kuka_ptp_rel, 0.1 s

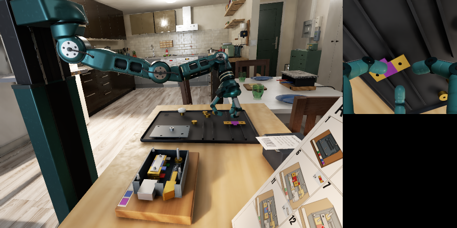R joints -25 65 38 -39 -91 -109, 656 191 848, 0 0 -100, -63 78 0, 46, tips 0 -32 136, 27 15 136, -27 16 136. Torso joints 537. Base. Camera 698 -647 1154, -32 89 -33, 95 32 -7

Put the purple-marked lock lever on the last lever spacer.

PTP_REL {A1 0.02, A2 -0.33, A3 -0.39, A4 0.01, A5 0.57, A6 0.43}
